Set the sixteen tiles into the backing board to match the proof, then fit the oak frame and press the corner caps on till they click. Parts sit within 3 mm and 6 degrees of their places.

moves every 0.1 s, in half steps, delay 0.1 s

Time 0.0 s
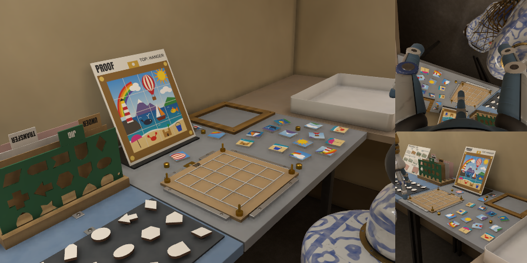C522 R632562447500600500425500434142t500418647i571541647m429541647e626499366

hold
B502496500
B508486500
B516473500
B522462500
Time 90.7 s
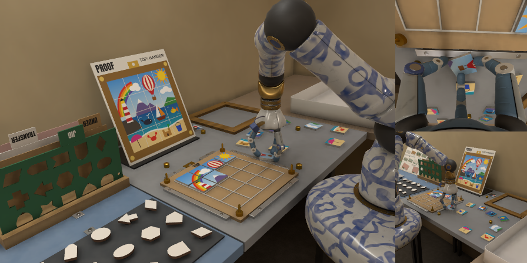C522 R547618496500600500467500594045t500463646i531518647m483510647e540516424

Rt500500501m505497500
hold
Rm506497499
Rm507496499
Rt500501499
hold
Rm507496499
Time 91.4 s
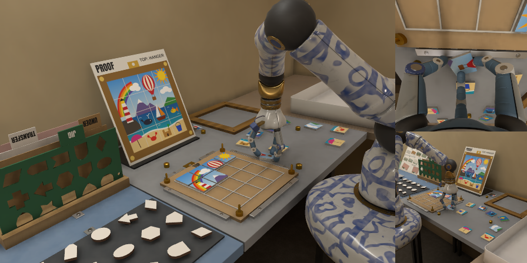C522 R547618496500600501467500595043t500463647i530518647m486508648e540516424

Rm507496499
hold
Rm506497499
Rt500502499i497498499m504498497
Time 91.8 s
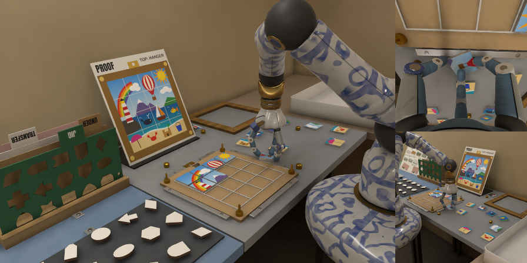C522 R547618496500600500467500594039t500463647i530518647m491505648e540516424

Rt500506499i492496498m508495495
Rt500507498i491495497m509494494
Rt500506499i493496498m506496497
Ri495495499
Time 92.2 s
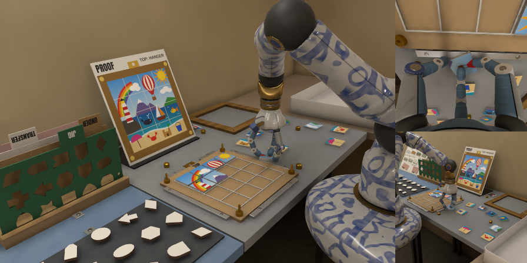C522 R547618495500600500467500594029t500466646i526517645m498501643e540516424

Rt500503500i497497500
Rm501500501
Ri496498499
Ri497498499m501500500
Rt500501500i499499500
Rt500499500i501500500m499500500
Rt500498500i502501500m498501500
Rt500497500i502501500m497502500
Rt500497500i503501500m496502500
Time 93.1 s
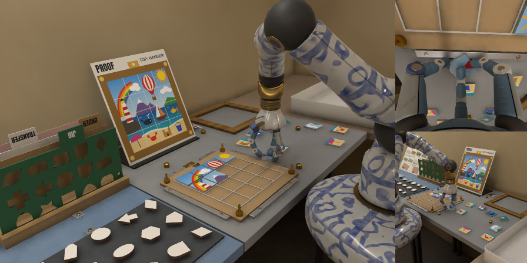C522 R547619495500600500467500594026t500467646i525515645m500500642e540516425

Rt500494500i506503500m490505502
Rt500490501i511506501m477513504
Ri508505501m468519503
Rt500496501i505502501m462522501
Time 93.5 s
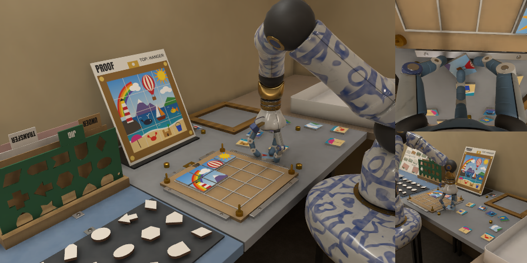C522 R547619495500600500467500594046t500459646i532519646m488507644e540516425

Rt500501500i500500501m468519498
Rt500503500i499499500m491505501
Rt500504500m505498502
Rm510494503
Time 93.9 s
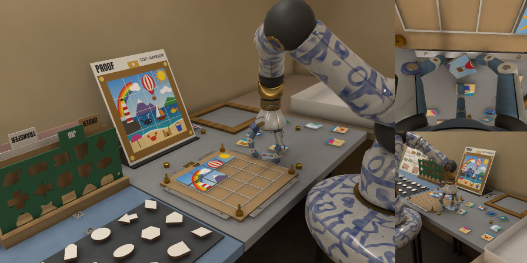C522 R547619495500600500467500594072t500458647i535520647m457525645e540516425

hold
Rm504498500
R500496500
R500474500e504494489
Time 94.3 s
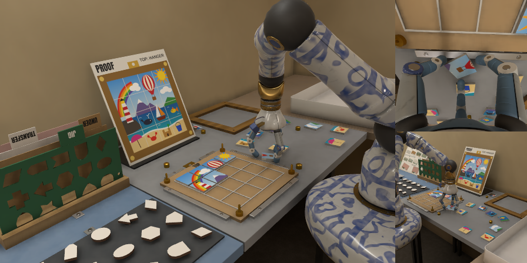C522 R547619495500600500467500594063t500461647i534520646m466520647e540516425

R500456500e511488483
R499470502
R499494504
R500508504
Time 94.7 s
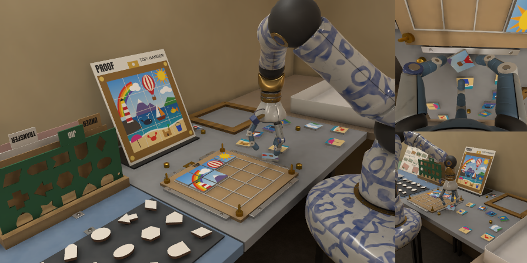C522 R547613496500600500467500594062t500461647i534520646m466520647e542515422

R502512501
R500508500
hold
hold
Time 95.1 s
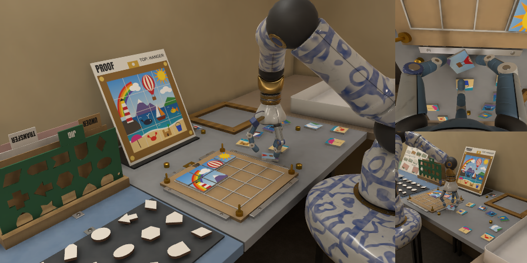C522 R547615496500600500467500594062t500461647i534520646m466520647e541515423

Rt500503500i498499500m502498500
Rt500502500
Rt500506499i493496499m507496499
Rt500503500i497498500m503499500
Rt500504499i497498499m504498499
Rt500500501i500500501m499500500
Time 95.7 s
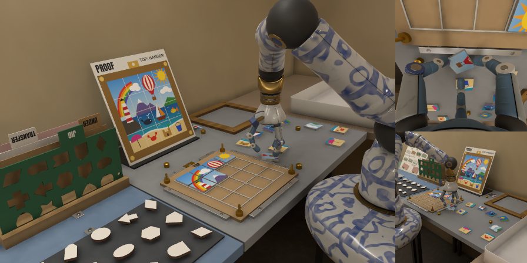C522 R547615496500600500467500594052t500465646i530517646m471517646e541515423

hold
hold
R500490500500494500500t500495500i504502500m496503501
R500480500500482500500
R503478499500456500500
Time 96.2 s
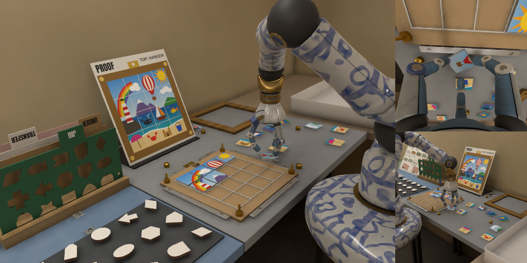C522 R547613496500600500464500593056t500463647i531518647m469518646e542515423

R502482501500430500500m498501500e532470506
R502490501500416500500e534470512
R502496501500410500500e536470517
R500498500500408500500
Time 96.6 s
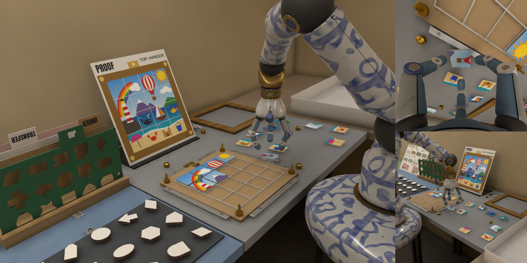C522 R547610496500600500422500562062t500461647i534519647m466519647e548509424

R500500500500408500500
R500500500501410498500e533478520
R502500501501410498500
R502504501500416500500e525486519
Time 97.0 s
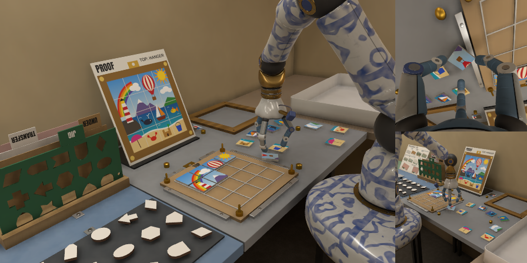C522 R547610496500600500400500498062t500461647i534519647m466520647e557503429

R502508501500426500500
R500510500500448500500
R500510500500468500500
R500512500500484500500
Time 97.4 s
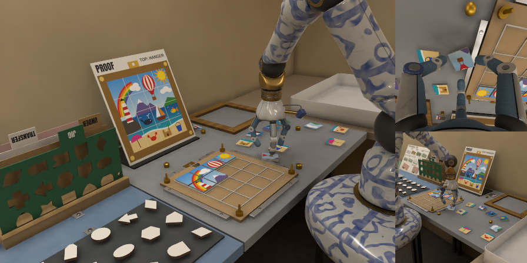C522 R547612496500600500412500452062t500461647i534519647m466520647e561500432

R500512500t500504500i497499500m503498500
R500508500t500503499i497499499m503498499
Rt500507498i492496498m508496498
Rt500501500i499500500m501500500
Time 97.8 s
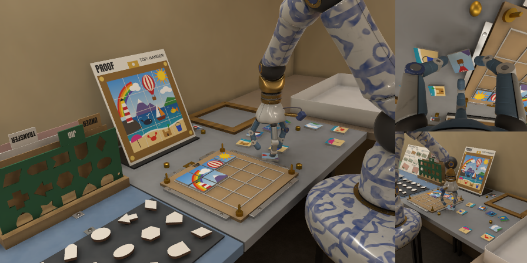C522 R547614496500600500415500448057t500464647i531518646m468518646e561501434

Rt500503500i497498500m504498500
Rt500499501i501501501m499501501
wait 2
R505502498500498500500m499500500
R509506495500496500500
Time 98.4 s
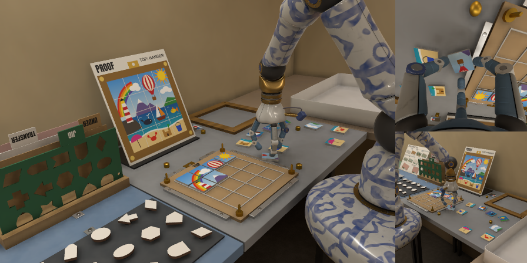C522 R548614496500600500414500448052t500465647i529517646m471517646e561501434

R508508497
R503508497
R501508498
R500506500
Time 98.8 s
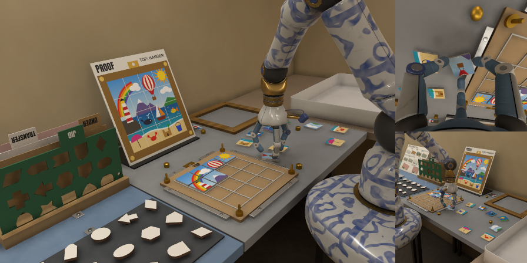C522 R549616495500600500415500447052t500465647i529517646m470517646e561500434

R499504502
hold
R500500500
Rt500503500i498498500m502499500
Rt500505500i496497500m504498500
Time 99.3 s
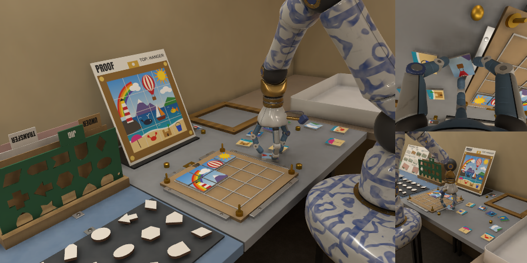C522 R549617495500600500415500447052t500465647i529517646m470517646e560501435

Rt500505500
Rt500505500i496498500m504498500
Rt500505500i496498500m504498500
Rt500505500i496498500m504498500
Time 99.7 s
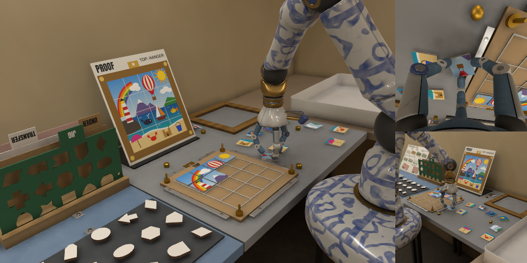C522 R549617495500600500415500447042t500471647i525515646m474515646e560501435

Rt500505500i496498500m504498500
Rt500505500i496498500m504498500
Rt500505500i496498500m504498500
Rt500505500i496498500m504497500
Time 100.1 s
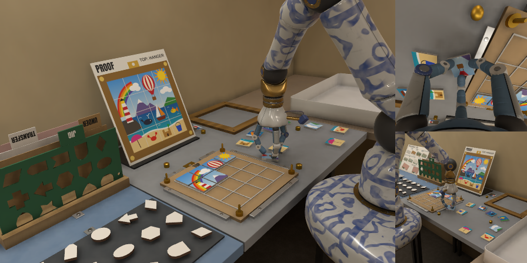C522 R549617495500600500415500447031t500478647i521512646m479513646e560501435

Rt500505500i496497500m504497500
Rt500505500i496497500m504497500
Rt500505500i496497500m504498500
Rt500505500i496498500m504498500
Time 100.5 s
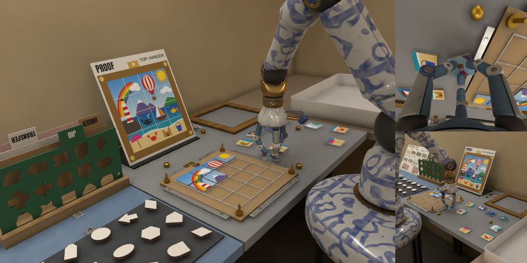C522 R549617495500600500415500447020t500484647i516509647m483510646e560501435

Rt500505500i496498500m504498500
Rt500505500i496498500m504498500
Rt500505500i496497500m504497500
Rt500505500i496497500m504497500
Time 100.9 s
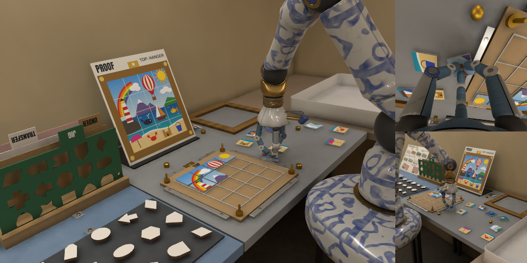C522 R549617495500600500415500447010t500490647i512507647m488507647e560501435

Rt500505500i496497500m504497500
Rt500504500i495498500m505498500
Ri495498500m505498500
Ri495497499m505497499
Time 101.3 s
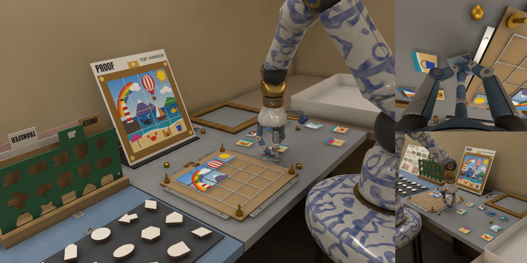C522 R549617495500600500415500447001t500494647i508505647m491505647e560501435

Rt500505498i495497497m505497497
Rt500506497i494496496m506496496
hold
Rt500505497
R500496500t500497499i501500499m499500499
R500492500t500483500i513507500m487507500
R500494504493496506500t500478500i520511500m480511500
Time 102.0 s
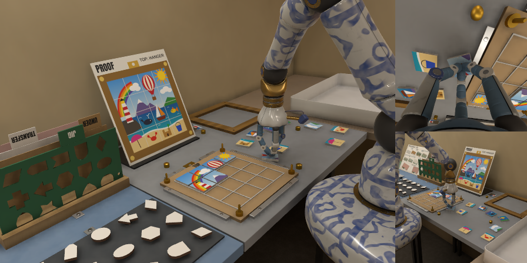C522 R549616495500600500415500447001t500493647i508505647m492505647e561501435

R501498507489490511500t500477500i520511500m480511500
R503498510486492514500
R503498508486498514500t500501500i499499500m501499500
Rt500500499i500500499m501500500
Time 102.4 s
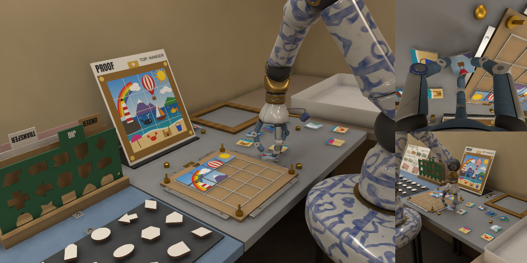C522 R549615497492599492418489444046t500469647i527515647m473515647e563500440

R501500503497500503500t500495500i504503500m496503500
hold
Rt500494500
hold
